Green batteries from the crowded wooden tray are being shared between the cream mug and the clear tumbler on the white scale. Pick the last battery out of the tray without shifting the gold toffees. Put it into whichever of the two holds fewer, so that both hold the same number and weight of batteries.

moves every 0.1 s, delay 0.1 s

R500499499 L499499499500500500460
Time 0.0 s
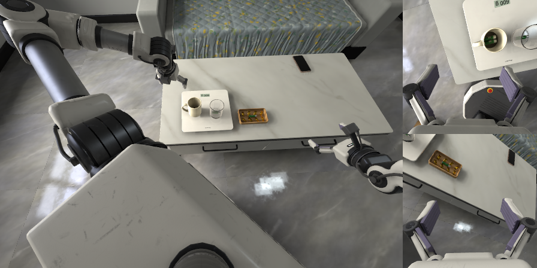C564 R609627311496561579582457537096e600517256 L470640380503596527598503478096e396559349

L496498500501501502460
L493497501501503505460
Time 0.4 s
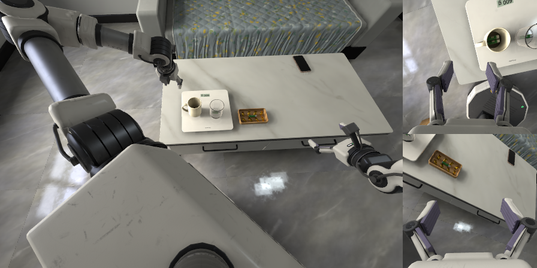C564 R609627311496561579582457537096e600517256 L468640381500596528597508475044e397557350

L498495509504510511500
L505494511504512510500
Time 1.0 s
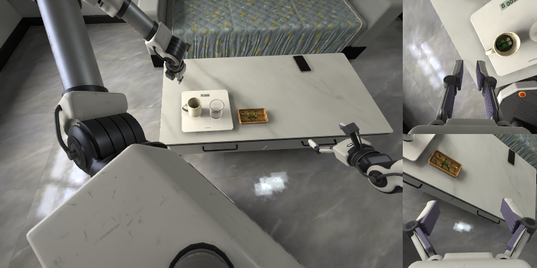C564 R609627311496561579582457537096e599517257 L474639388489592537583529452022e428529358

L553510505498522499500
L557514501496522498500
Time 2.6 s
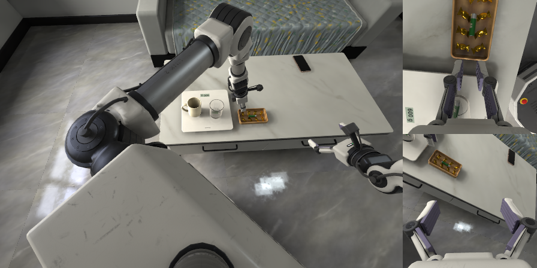C565 R608627311496561579582457537096e599517257 L559686380531595503510499401022e517562351

L524517504501504493500
L515510504502502495500
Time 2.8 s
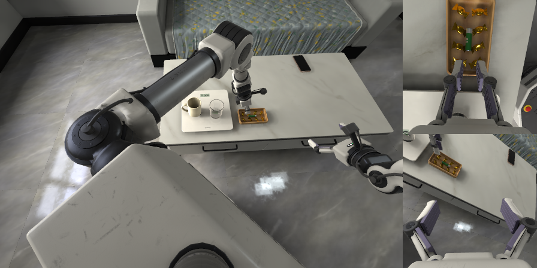C565 R608627311496561579582457537096e598517256 L566691380536593501506498400022e519571349

L508504504502501497500
hold
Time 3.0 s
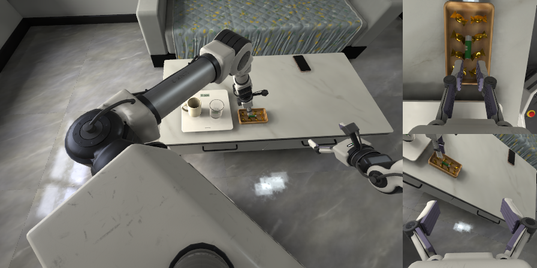C565 R608627311496561579582457537096e599517256 L569694380538593501504499400022e520576348

hold
hold
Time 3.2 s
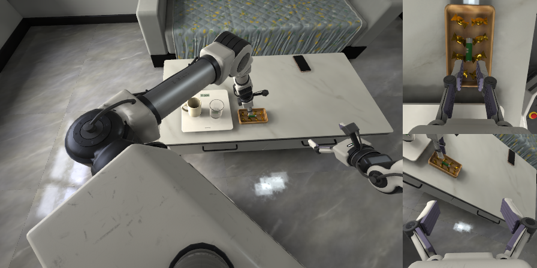C564 R608627311496561579582457537096e599517256 L569694381539592501504500400022e520577348

hold
hold
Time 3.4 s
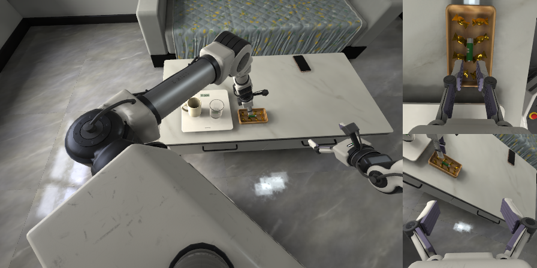C565 R608627311496561579582457537096e599517256 L569694381539592502504500400022e520577348

hold
L498497500
hold
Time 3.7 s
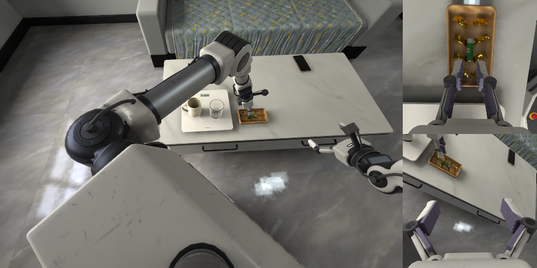C565 R608627311496561579582457537096e599517256 L569694381539592502504500400022e520577348

L498498499
hold
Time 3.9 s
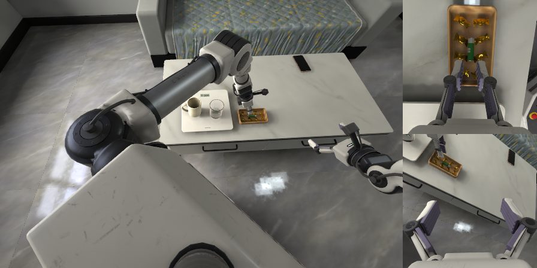C564 R608627311496561579582457537096e599517256 L569693382539592502504500400022e519576348

hold
L503503498
L507507498
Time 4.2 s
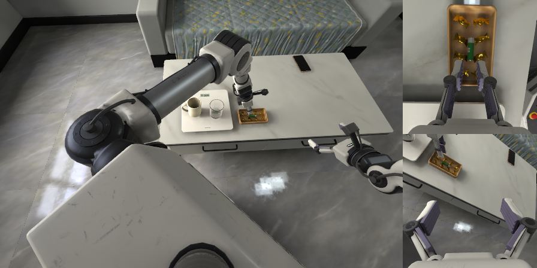C565 R608627311496561579582457537096e599517256 L569693382539592502504500400022e519576348

L514515499
L519520499
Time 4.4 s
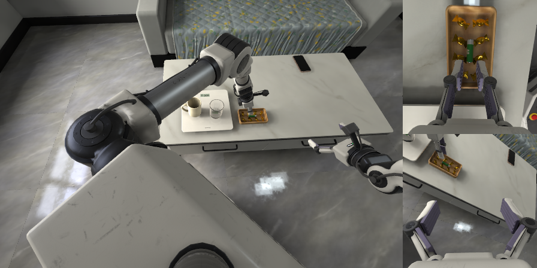C564 R608627311496561579582457537096e599517257 L571695381539592502504500400022e520579348

L517523499
L513520499
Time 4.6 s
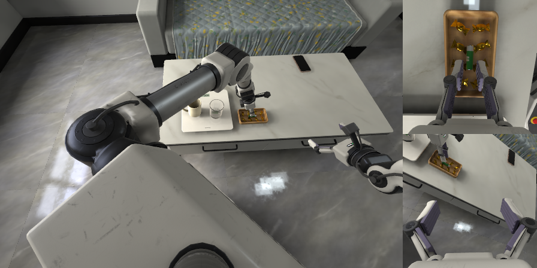C564 R608627311496561579582457537096e599517257 L575699381539592501504500400022e521586346

L506515499
L502510499
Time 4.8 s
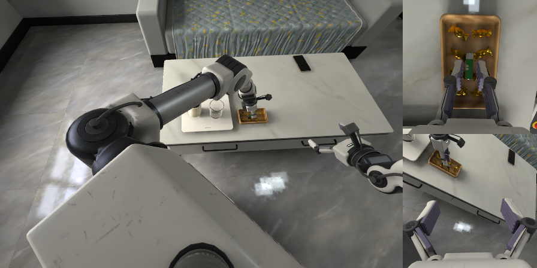C565 R608627311496561579582457537096e598517256 L578704381538592501504500400022e520594344

hold
hold
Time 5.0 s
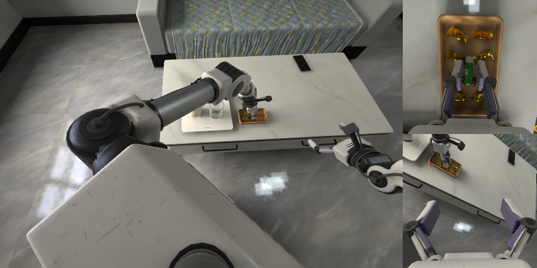C565 R608627311496561579582457537096e599517256 L578706381539592501504500400022e520598343

hold
hold
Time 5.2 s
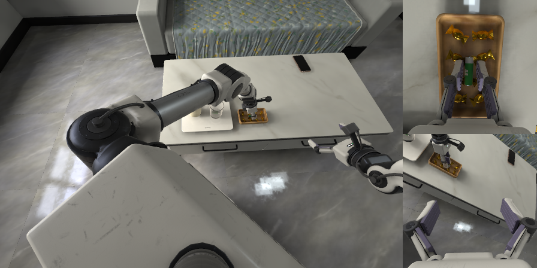C564 R608627311496561579582457537096e599517256 L578707381539592502504500400022e520598342

hold
L499499499500500500478
hold
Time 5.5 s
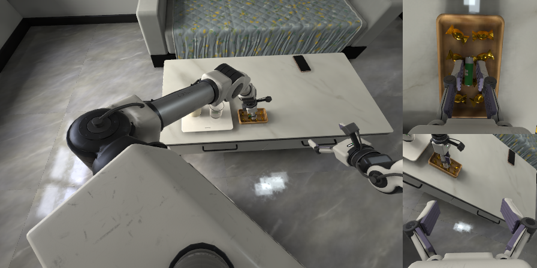C564 R608627311496561579582457537096e599517257 L578707381539592502504500400022e520598342

hold
hold
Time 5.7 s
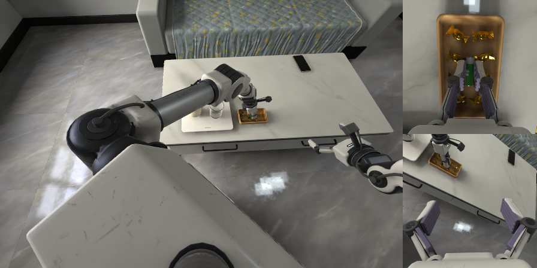C564 R608627311496561579582457537096e599517257 L579707381539592502504500400013e520599342

L499498499
L499494499
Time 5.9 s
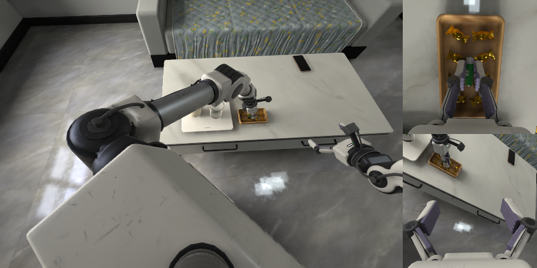C564 R608627311496561579582457537096e599517257 L579707381539592502504500400013e520599342

L498488499
L496479499
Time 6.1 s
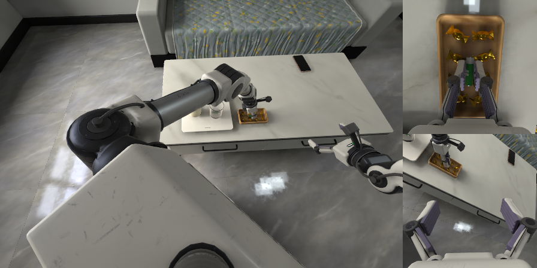C565 R608627311496561579582457537096e599517256 L579706381539592502504500400013e520598342

L492473499500501500500
L484466499500504501500
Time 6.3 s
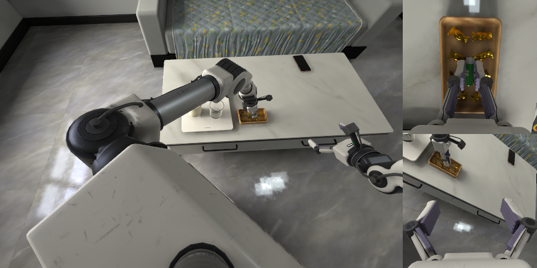C565 R608627311496561579582457537096e599517256 L578703381539592502504500400013e521592344

L475462499500507502500
L469459499499509502500
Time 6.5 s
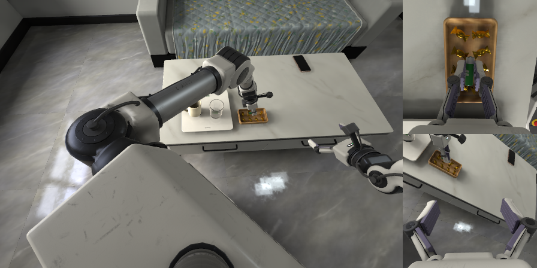C565 R608627311496561579582457537096e599517256 L575696382539592502502501400013e521583346

L465459499499510502500
L462462499499510503500
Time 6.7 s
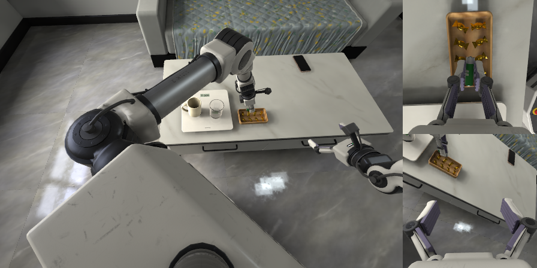C565 R608627311496561579582457537096e599517256 L569688382538593500496501400013e519572349

L459466500500510504500
L454473500500510505500
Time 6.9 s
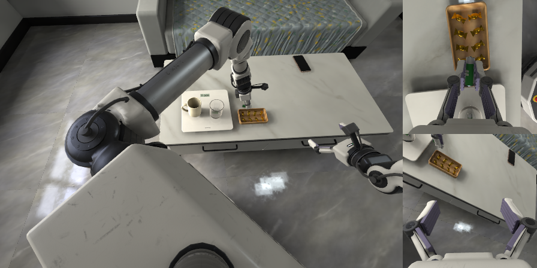C565 R608627311496561579582457537096e599517256 L562680382536593497490501401013e516562352

L450480500501510506500
L447488500501511508500
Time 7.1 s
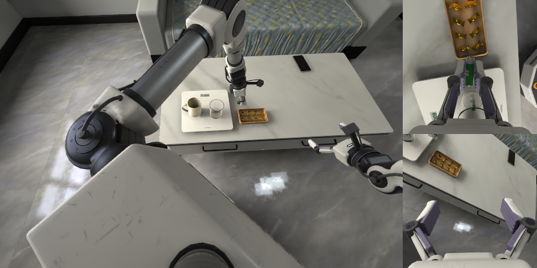C564 R608627311496561579582457537096e599517256 L553674382533594495483501402013e511554354

L448494500502511509500
L451500500502510509500
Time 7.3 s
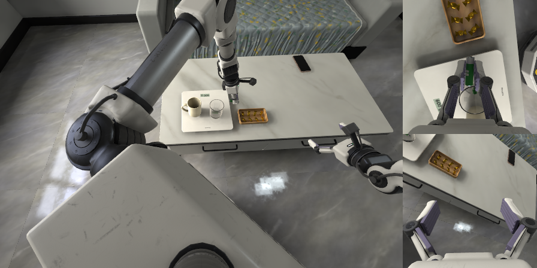C565 R609627311496561579582457537096e599517256 L543671382529596493475501403013e505549357

L457502500502509508500
L469502500502507506500
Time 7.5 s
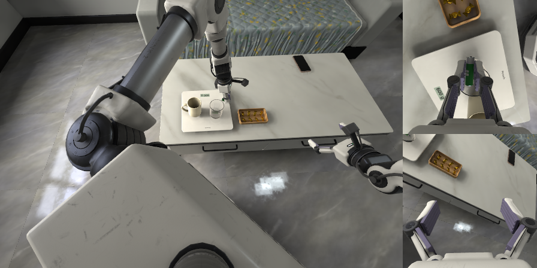C565 R609627311496561579582457537096e599517256 L533671383523597493468501405013e499547360

L481501500501504504500
L491500500501502503500
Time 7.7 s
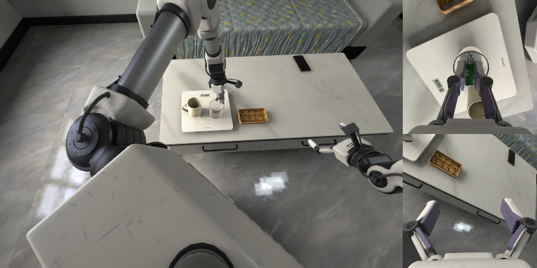C565 R609627311496561579582457537096e599517256 L526672383519598493463500407013e495546361

hold
hold
